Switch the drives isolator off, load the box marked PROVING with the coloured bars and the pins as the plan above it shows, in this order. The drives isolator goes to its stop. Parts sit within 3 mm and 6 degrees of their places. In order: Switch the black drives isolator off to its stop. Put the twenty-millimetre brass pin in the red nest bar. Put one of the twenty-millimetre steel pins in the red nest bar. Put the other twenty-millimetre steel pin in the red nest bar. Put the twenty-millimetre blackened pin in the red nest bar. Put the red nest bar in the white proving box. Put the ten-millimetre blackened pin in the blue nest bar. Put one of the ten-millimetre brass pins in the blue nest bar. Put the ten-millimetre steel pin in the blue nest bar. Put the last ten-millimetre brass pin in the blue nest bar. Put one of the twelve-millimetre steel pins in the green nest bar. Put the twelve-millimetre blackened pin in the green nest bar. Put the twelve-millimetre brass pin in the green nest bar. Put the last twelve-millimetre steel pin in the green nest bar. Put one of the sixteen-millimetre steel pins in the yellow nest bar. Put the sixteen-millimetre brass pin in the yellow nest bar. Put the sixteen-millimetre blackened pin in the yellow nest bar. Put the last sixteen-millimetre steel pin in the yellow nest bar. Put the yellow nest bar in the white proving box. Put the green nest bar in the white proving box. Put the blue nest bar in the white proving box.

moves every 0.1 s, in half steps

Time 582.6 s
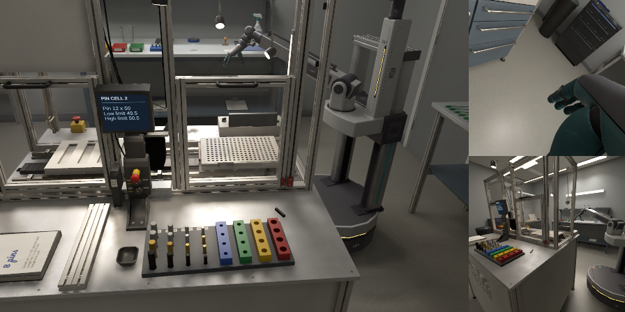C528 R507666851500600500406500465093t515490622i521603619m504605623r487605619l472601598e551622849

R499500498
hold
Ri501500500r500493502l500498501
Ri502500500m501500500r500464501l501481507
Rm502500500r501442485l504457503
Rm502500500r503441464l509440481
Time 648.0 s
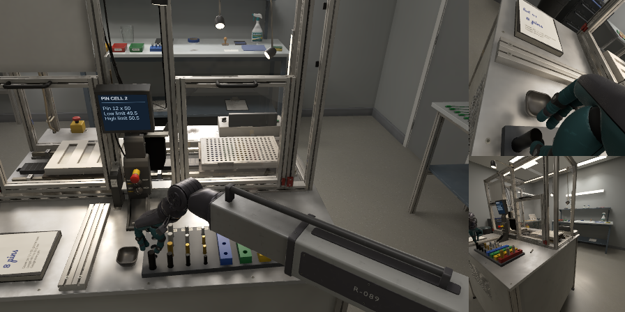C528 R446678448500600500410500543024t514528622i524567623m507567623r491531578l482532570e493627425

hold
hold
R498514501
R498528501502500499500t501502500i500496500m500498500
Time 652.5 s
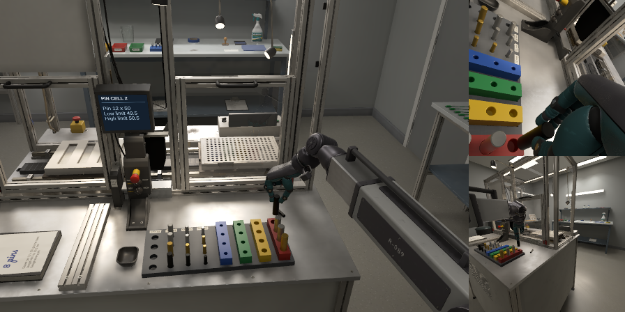C528 R537668493500600500410500543012t515533622i523560622m506561623r492529564l483531556e570619461

hold
hold
R497500500
hold
R496508498
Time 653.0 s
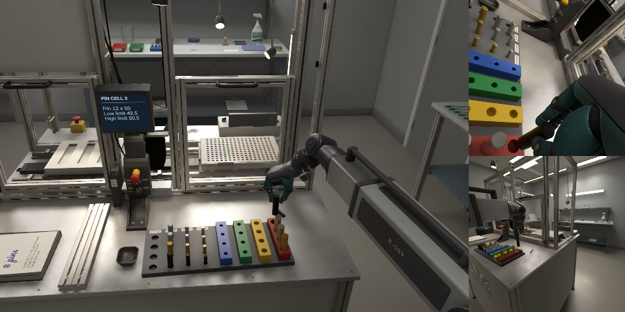C528 R537668493500600500410500543012t515533622i523560622m506561623r492529564l483531556e570619460

R496524495
R497534497
R497530500
R497522500
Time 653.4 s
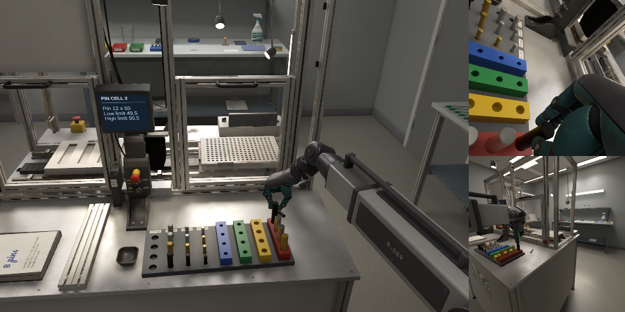C528 R537674492500600500410501543012t515533622i523560622m506561623r492529564l483531556e570624460

R496514501
R497514503
R498516501
R500516500
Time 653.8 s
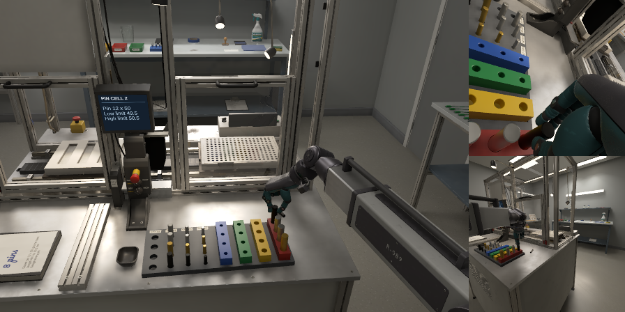C528 R536678493500600500410501543012t515533622i523560622m506561623r492529564l483531556e570627460

R498516501500498500500
R497512500
hold
hold
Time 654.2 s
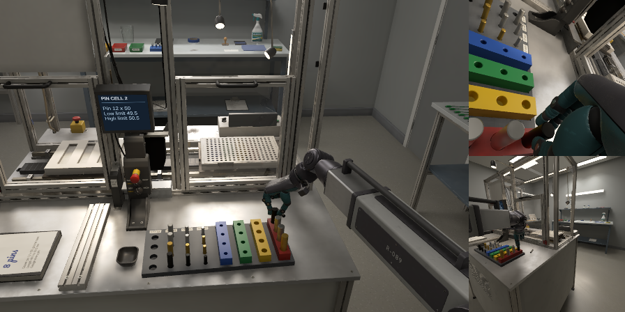C528 R537681493500600500409500542012t515533622i523560622m506561623r492529564l483531556e570629461

hold
Rt500506498i500498499m500496498
Rt501500500i500501500m500501500r500500499
Rt500499500r500500499
R498498501r499500500
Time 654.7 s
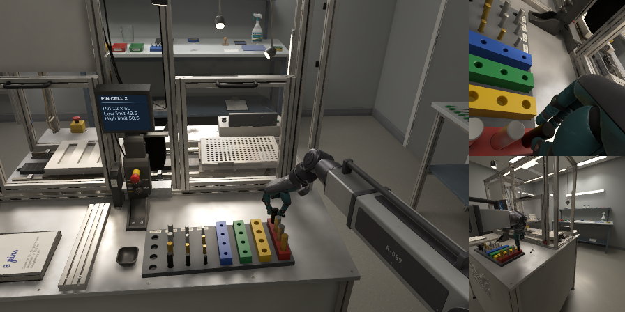C528 R537681493500600500409500542015t515532622i524562623m506563623r492529564l483531556e570629461

Rt500499500i500501500m500501500r499500500
R497494500t500499500r500500499
R497474497500498500500t500495500i500505501m500505500r500500501l500500501
R499452496500494500500t500498500i500503501m500502500r500500503l500500502
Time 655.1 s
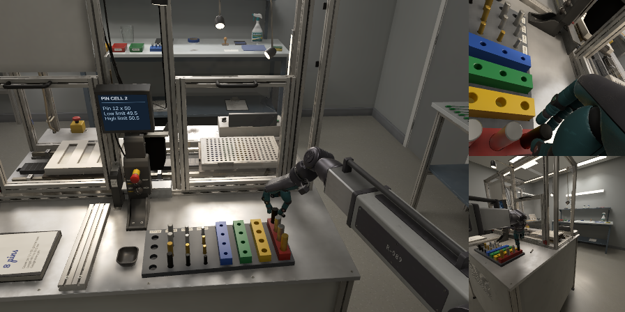C528 R537679493500600500409500542017t515531622i524563623m506564623r492529564l483531556e570627461

R500450484499482498500t500496500i500505500m500504500r500499505l501499505
R502462473497470500500t500494500i500506500m500506500r500499506l500500508
R502476465497462500500t500491500i500510500m500509500r499502508l500500505
R503488462497460500500m500507500l499502508
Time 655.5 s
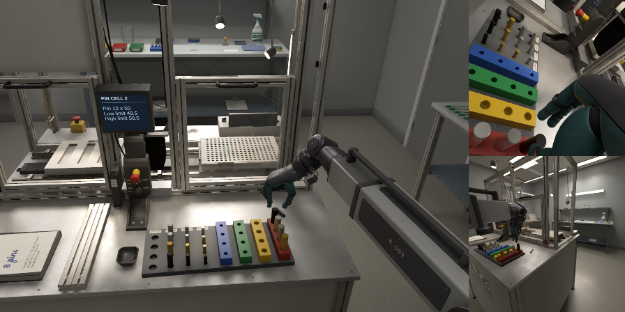C528 R537669487501600499403501523033t515523622i524572624m506572623r492529572l482530563e571620461

R503498462496462501500i500504499r500502505l500502506
R504504463496462501500r500501503l500501502
R502512468497464500500l500501502
R502516473497470500500l500501502
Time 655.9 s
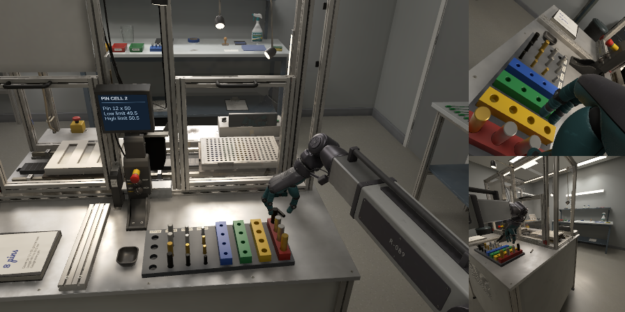C528 R538670479501600498400501496041t515519622i524576623m506576623r491531577l482532568e572620462

R500512484497484500500
hold
Rl500500501
hold
hold
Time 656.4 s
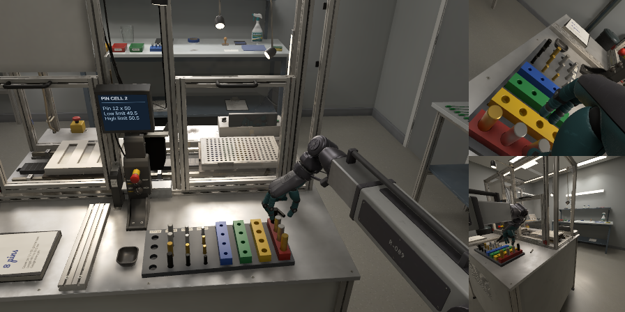C528 R539671477501600497401501488041t515519622i524576623m506576623r491531578l482532570e572621462

Rt500497501i500504500m500502500r500500501
Rt500488502i499513500m500509501r499505515l500501506
Rt500479501i498522498m499519501r497523535l496513524
Rt500476499i498522496m498524500r496556540l492540534
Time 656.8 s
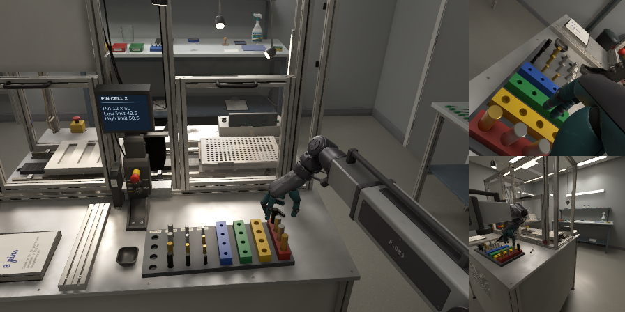C528 R539671477501600496401501489073t515503624i522593622m506590624r489544605l480539587e572621462

Rt500482498m498520499r497559526l490559522
Rr499547506l494550505
Rr500524497
Rr500512497l500513495
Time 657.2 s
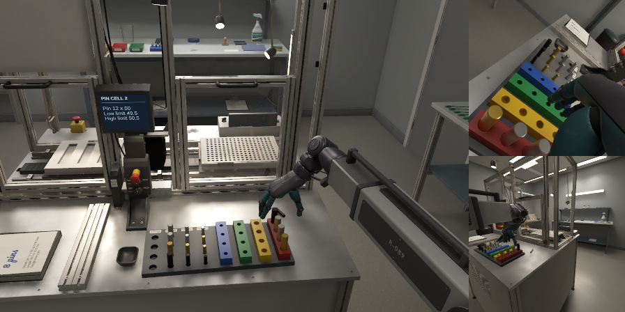C528 R539671477501600496401501489093t515490622i521603619m504605623r487602620l471596601e572621462

R497502500500498500500t500502500i500499501m500498500r500502499l500504498
R497506500t500506500i500495502m500495500r500496499l501499501
R498510501t500509500i500492502m500492500r500492500l501494503
R498512501t500510500i500491503m500490500r500490500
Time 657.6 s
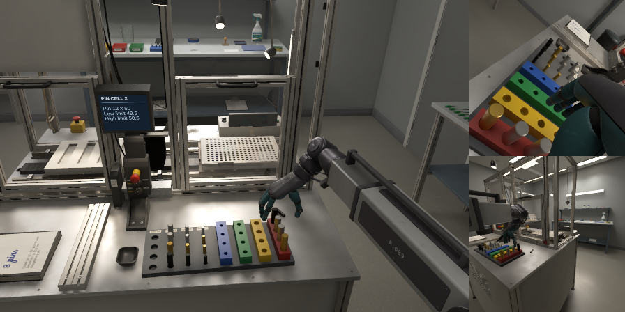C528 R539673477501600496401500488085t515497622i521596621m504599623r487598620l472595602e572622462

R497514500t500510500i500491502m500489500r500490500l500494503
R497514500t500511500i500492502m500489500r500489500l500493503
R497512500t500511500i500492501m500489500r500489500l500492503
R497512500t500509500i500491500m500490499r500489500l500491503
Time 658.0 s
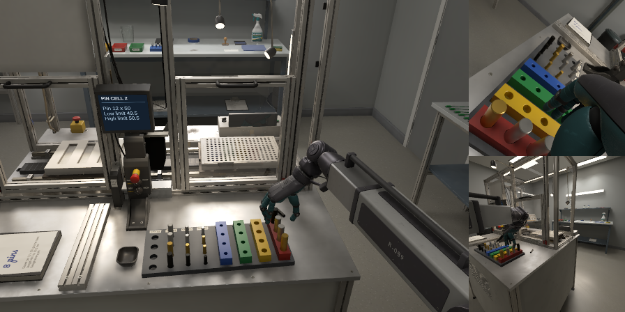C528 R538675477501600496401500488063t515509622i521587623m504586623r487586620l472587605e572625462

R497514500t500506500i500490500m500493500r500495500l500491502
R500514500t500505500i500497500m500495500r500496500l500495501
R500514500t500505500i500497500m500496500r500496500l500497501
R497512500t500497500m500499500
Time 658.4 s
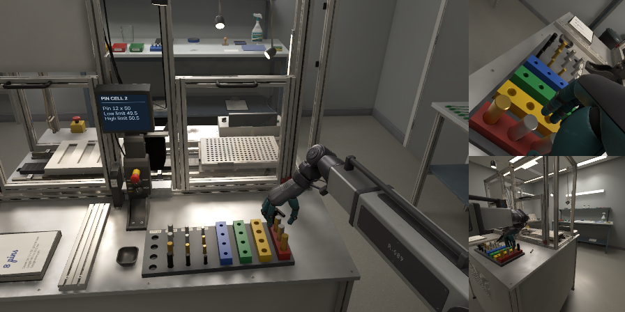C528 R539679477501600496401500488046t515517622i521579623m504578623r487577620l472579607e572627462

R497512500t500502499i499494499m500497499
R497514500t500499500i500498500m500499500
R497514500t500503500i500499500m500499500
R497512500t500501500i500499500
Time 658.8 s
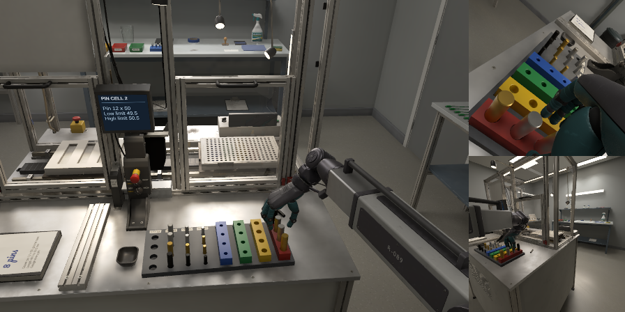C528 R538682477501600496401500488044t515517622i521576623m504576623r487576620l472579607e572630462

R497512500t501507499i500496500m500497500
R498514501t500501500i500501500m499500500
R498514501i500502500m500501500
R497512500t499498500
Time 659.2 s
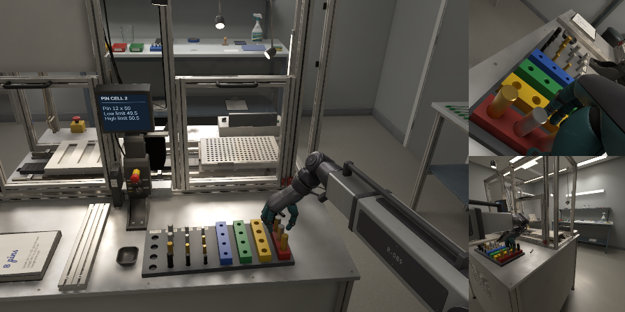C528 R539685477501600496401500488042t515519622i521576623m504576623r487576620l472578607e572632463

R497512500
hold
hold
hold
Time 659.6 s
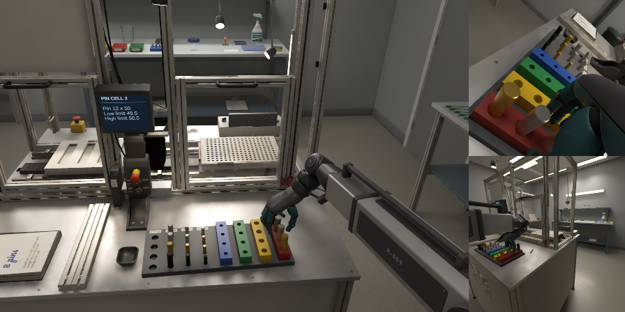C528 R538686477501600496401500488042t515519622i521576623m504577623r487576620l472578607e572633462

R499514498
R499526498t500502500i500499500m500498500r500497500l500498500
R497528500t500505500i500496500m500495500r500494500l500495501
R498522501r500494500l500495501
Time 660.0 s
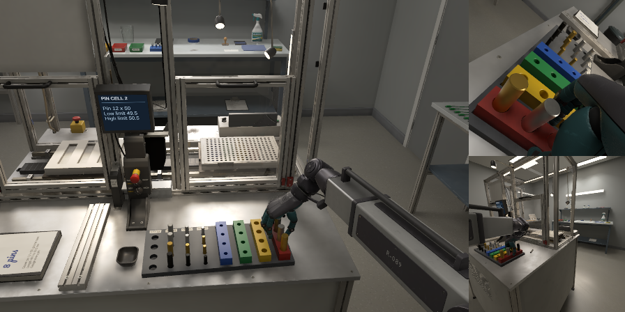C528 R539691477501600496401500488037t515522622i521574623m504573623r487572620l472575608e572637462

R498514501t500504500i500496500m500495500r500494500l501493500
Rt500503500i500497500m500495500r500498500
Rt500503500i500496500m500499500l500497500
Rt500499500m500501500
Rt501507499m500497499r500497499l500498500
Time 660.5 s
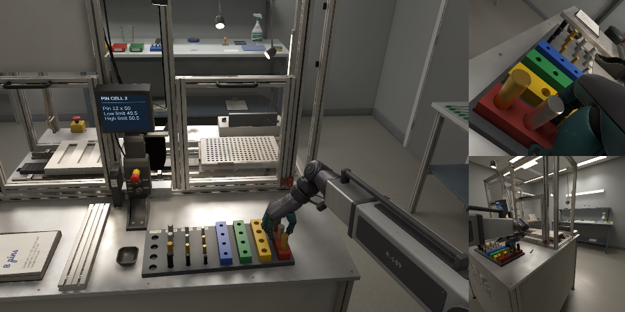C528 R538692477501600497401500487032t515524622i521571623m504571623r487570620l472569608e572638463

Rt502522493i500490498m500491498r501495499
Rt504535485i499482495m500488496r501493498
Rt504535484i499481495m500488496
Rt504533485m501488496l500499500
Rt504531487i500482496
Rt503528489i500484496m500489497r500495499l500499500
R499498498t502525491i500486497m500490497
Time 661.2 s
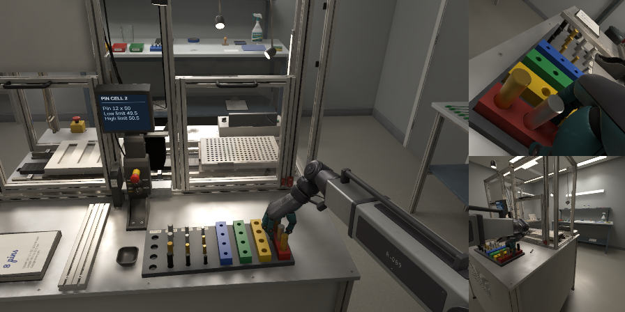C528 R539692477501600496401500487028t515526622i521570623m504570623r488570620l473566608e572638463

R499494498t502522492i499488497m500491497
R497488500t501519494i499490498m500492498r500496499
R497482500t501517494m500493498
R499480498i500491498
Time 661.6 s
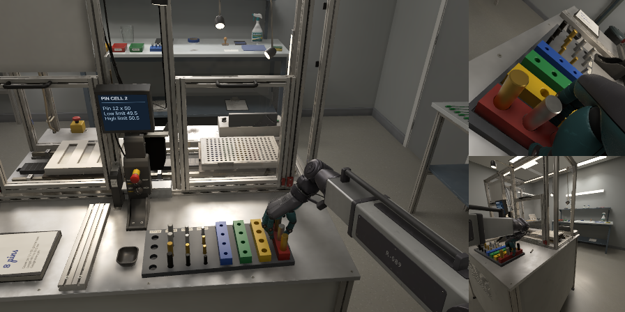C528 R539690477501600496401501488029t515525622i521570623m503569623r487569619l472566608e572637462

R499484498t501516495m501494498r501498500
R497482500t500517495
R497486500t500520493i500489498m501493497r500497499
Rt501522492r500496499
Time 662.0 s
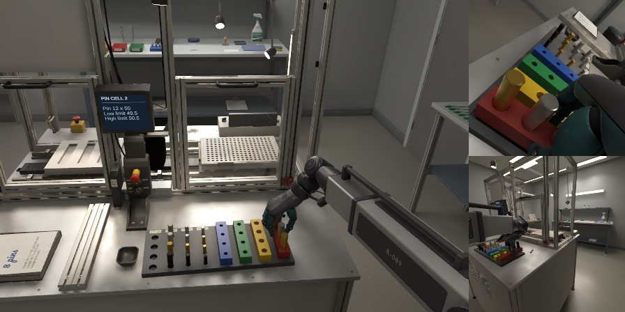C528 R538688477501600497401500488029t516525622i521569623m504569623r488569620l472566608e572635462

Rt501523492i500488498m500492498l500499500
R499490498r500497499
R497472497500502500500
R493448495500506500500t500521493i499489498
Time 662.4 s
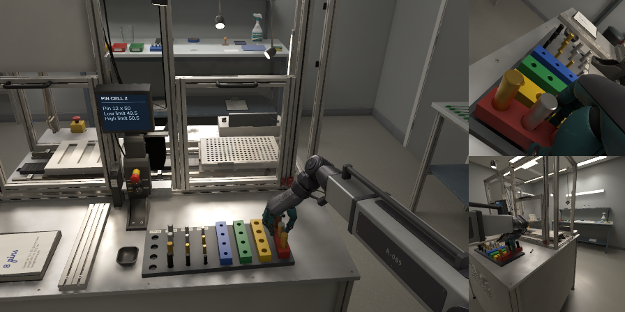C528 R538686477501600497401500488029t516525622i521569623m504569623r487569619l472566608e572634462

R487428487500512500500t500520494i499490498m500493498r500498500
R479416481500516500500t500518494i499491498r500499500
R470414473498520501500t500516495i500492498m501494498
R462418466498522501500t500515496i500493499
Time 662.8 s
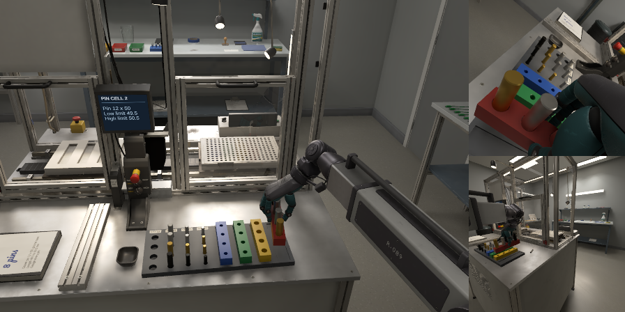C528 R534670474500600496400500500029t515525622i521569623m504569623r487569619l472566608e569620455

R456426458498526501500
R452432454498528501500t500516495m500494498
R448436452498530501500t500515495
R447452450498530501500t500495502i500502501m499501501l500504500
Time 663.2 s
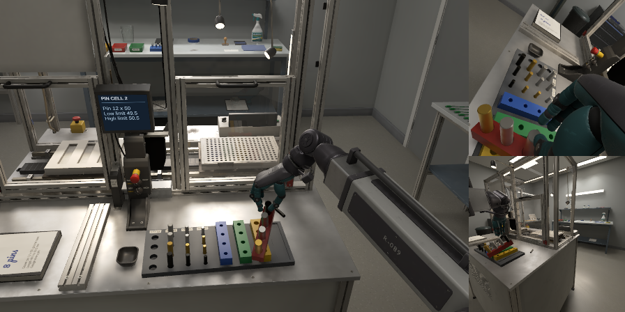C528 R524655464499600496402500521010t515538618i521563622m504564622r487568619l472565608e562608442

R445460447498532501500m500503501
R442458447498532501500m500503501
R439458444500534503500
R441464445500534503500t500499500
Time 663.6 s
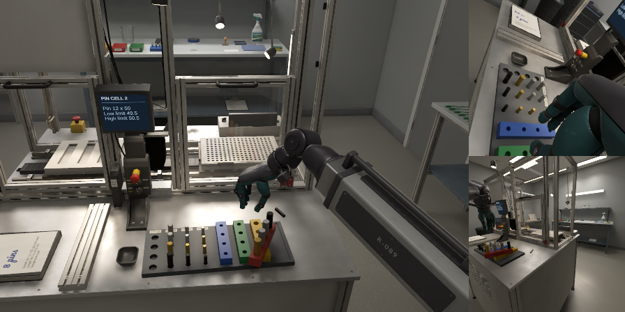C528 R512645453497600496410499544023t515528622i521567623m504567623r487568619l472569608e553601426

R461478464498522501500
hold
hold
R510514512500496500500i500499500m500499500r500499500
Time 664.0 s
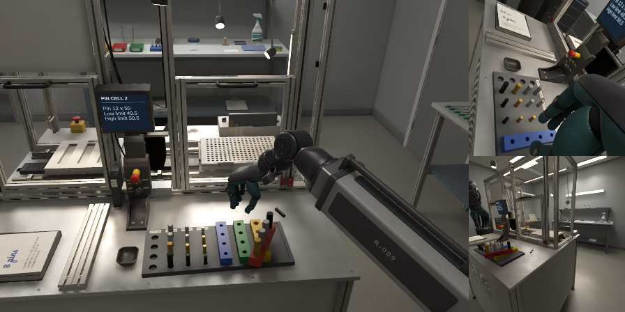C528 R507643448496600496415499553024t515528622i521567623m504567623r487568619l472569608e549599420

R522530521502492499500t500497500i500503500m500503500r500503500l500503500
R535548534502488499500t500493500i500507500m500507500r500506500l500506500
R546562545500486497500t500491500i500509500m500509500r500509500l500508499
R550568550500484497500i500507499
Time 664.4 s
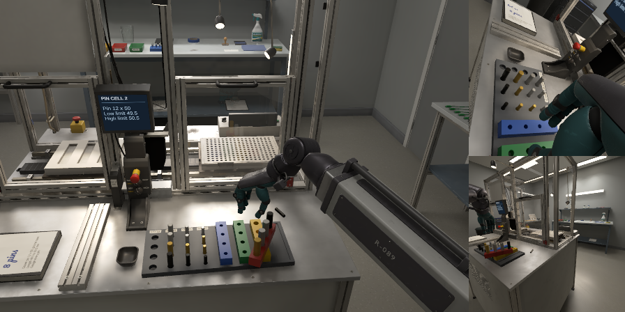C528 R515652455497600496411500546036t515522622i521573624m504573623r487574619l472575608e555607427

R549564548503484497500l500503499
R541552539503486497500i500501499
R530538527500490497500l500501500
R514520514
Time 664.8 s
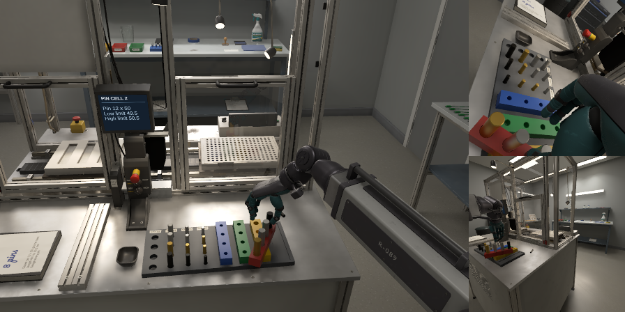C528 R524663462499600497407500537042t515519622i521576623m504576623r487577619l473578607e562616436

hold
hold
hold
R497520500
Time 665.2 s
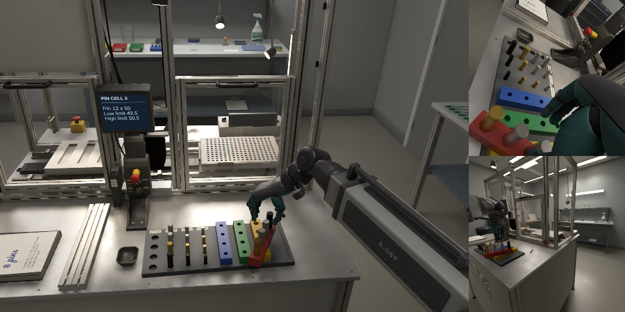C528 R525665463499600497407501536042t515519622i521576623m504576623r487577619l473579607e563616436

R499540498
R499554498
R497560500503500500500
R498558501
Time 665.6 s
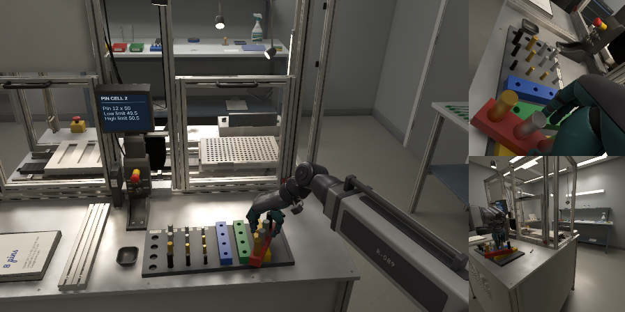C528 R525676463499600497407500536042t515519622i521576623m504576623r487577619l473579607e563625436

R498550501t500502500i500499500m500498500r500498500l500498500
R497542500t500505500i500495500m500494500r500495500l500495501
R497534500t500509500i500492500m500491500r500492500l500492501
R498520501t500505500i500490500m500495500r500495500
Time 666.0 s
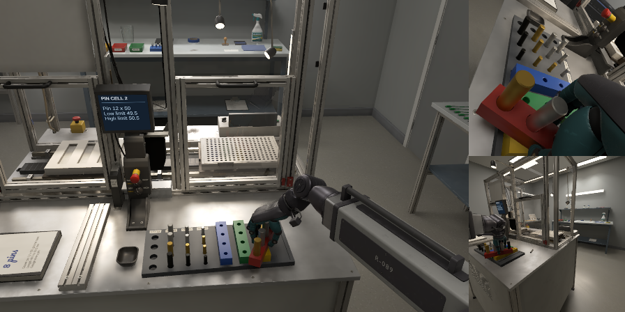C528 R525686463499600498407500536031t515524622i521571623m504570623r487571619l472572608e563633436

R498508501t500499500i500496500m500499500r500495500l500496500
Rt501508498m500497499r500495500l500496500
Rt503526490i500489497m500492497r501497499
Rt505540481i499480494m500487495r501495499
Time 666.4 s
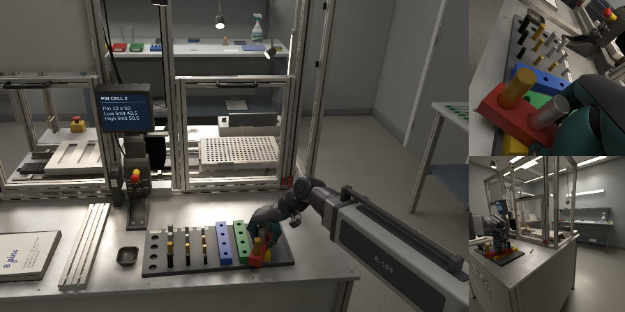C528 R525686463499600498407500536028t515525621i521569623m504569623r487569619l472568608e563633436

Rt506543478i499477493m500486495r501494498l500501500
Rt505542478i499476493m501485495
R497500500499500498500i500476493
Rt504539480i500477493m501486495r500495499
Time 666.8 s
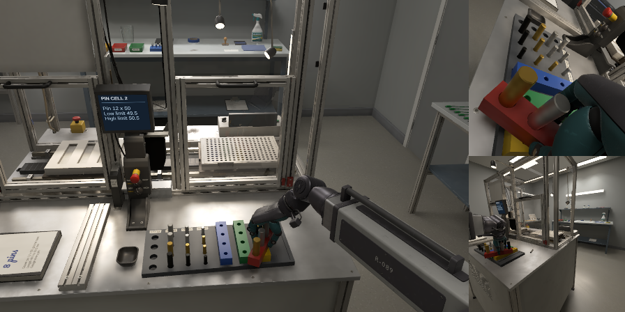C528 R525686463499600498407500536027t516527621i520569623m504569623r488569619l472569608e563633436

Rt504536483i500479494m500487496l500501500
Rt503532486i500481495m500488496r500496499
R498496501t502530488i500483496m501489497l500501500
R498492501t502529488i500484496l500501500
R497490500t501528489m501490496r501497499l500501500
R497486500t501527490i500485497m500490497l500501500
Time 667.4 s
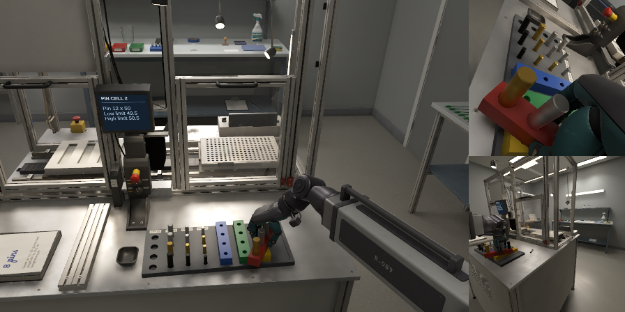C528 R525685463500600497407501536028t516526622i521569623m504569623r487569619l472571608e563633436

R499484498t501526490i500486497l500501500
R500486500m500491497l500502500
R500486500t501525491r500497500l500502500
R497488500
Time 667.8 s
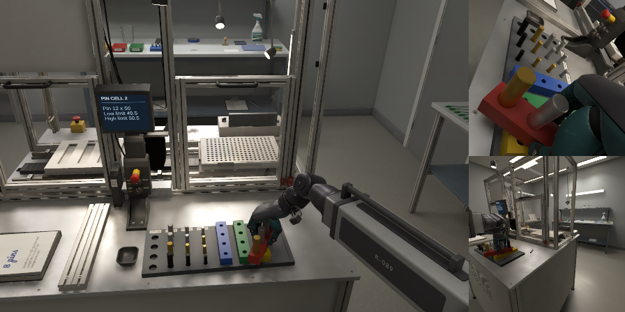C528 R525683463500600497407501536028t516526622i521570623m504569623r488569619l473573608e563631436

R497492500
hold
Rt500525490r500496499
hold
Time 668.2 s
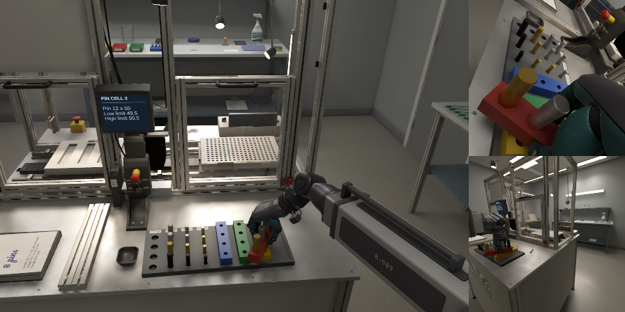C528 R525683463500600497407501536028t516526622i521570623m504569623r487569620l473573608e563631436

hold
R500494500t501527489i500485496m501490496
hold
hold
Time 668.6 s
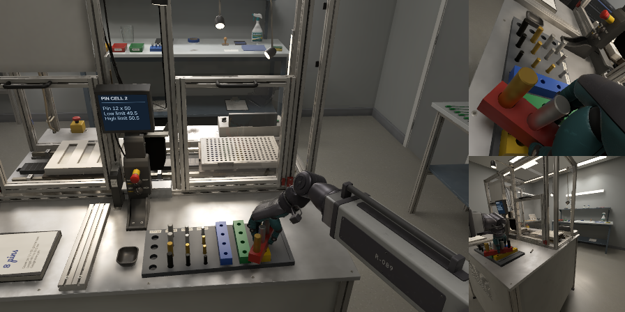C528 R525683463500600497407501536028t515526622i521569623m504569623r487569620l473573608e563631436

Rt501530487i499484496m500489496r501495499
Rt501532486i499482496m500488496
R497488500500506500500t502533485
R496472501500516500500
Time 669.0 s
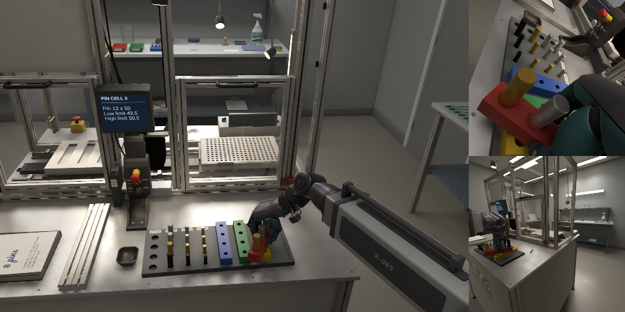C528 R525682463500600497408501539028t515526622i521569623m504569623r488569620l473573608e563630435

R494458502500524500500t501531486
R490450503502530499500t501529488i499483496m501489496
R490446503502534499500t501528489i500484496
R490446503502534499500t500527489i500485496r500495499
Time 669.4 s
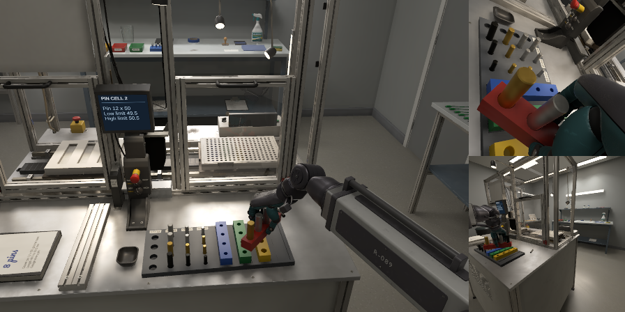C528 R523672464500600498419501559028t515526622i521569623m505569623r488569620l473573608e560623431

R490446503502534499500t500526490m500490497
R489446506502534499500t500525490i499486497
R488448504500534500500t500527490
R490448503500534500500i499485497
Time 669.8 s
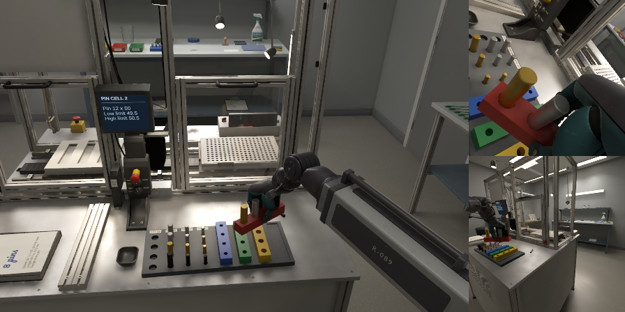C528 R521661465499600498437501578028t515526622i521570623m504569623r487569620l473573608e556614427

R490448503502534499500
R488450504502534499500
R488450504502534499500t500526490i500487497
R487452506502534499500t500524491m500491497
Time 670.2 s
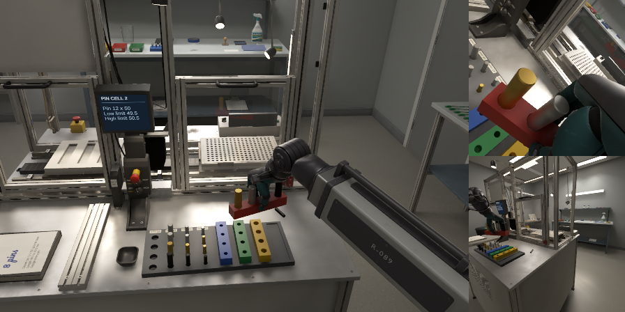C528 R519651467500600499460501591028t515526622i521569623m504569623r487569620l473573608e549606423

R487462506499534498500
R487478506499534498500i500488497
R489500506502532499500i500487497
R491522502502528499500t500525490
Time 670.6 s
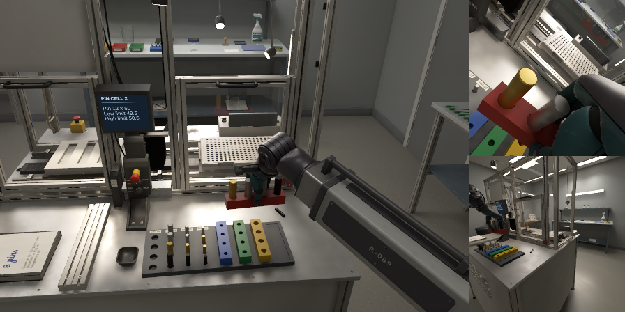C528 R517649468500600499483501599028t515526622i521569623m504569623r487569620l473573608e541603423

R496526501502520499500t501527490i500486497m501490497
Rt501528489i499485497
R500498500
hold
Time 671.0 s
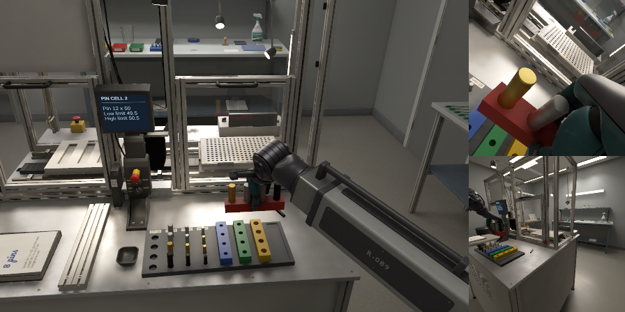C528 R517653468500600500490500599028t515526622i520569623m504569624r487569620l473573608e539606422

Rt500526490i500486497
Rt500525491i500487497m500491497 B499500501
Rt500524491 B497498503
Rt500523491i500488497 B494496506
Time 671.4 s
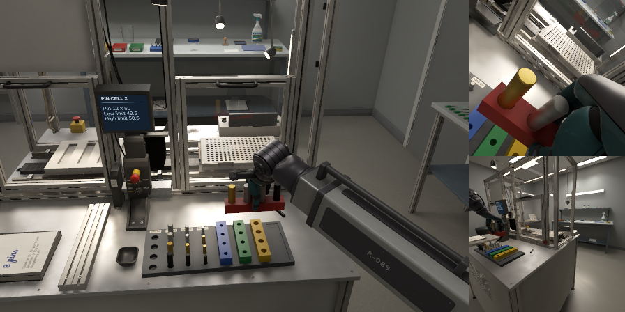C528 R517653468500600500489500599028t515526622i521569623m504569624r487569620l473573608e539606422

B491494509
Rt500524491i500487497 B488492512
Rt501527490i500486497 B485490516
Rt501529488i499485496m501490496 B482488519
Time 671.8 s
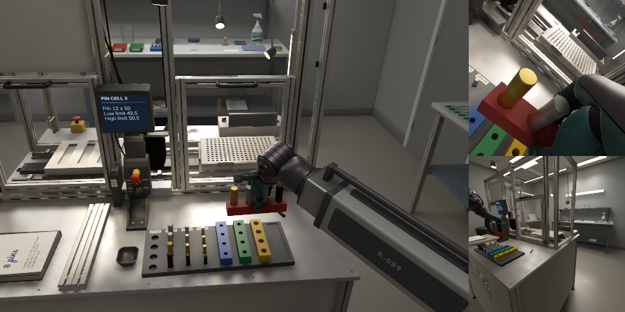C528 R518653465501600500485500599028t515526622i521569623m504569624r487569620l473573608e542606421

B479486522
B475484526
Rt501530488r500494498 B473482529
Rt501531487i500483496m500489496 B470480531
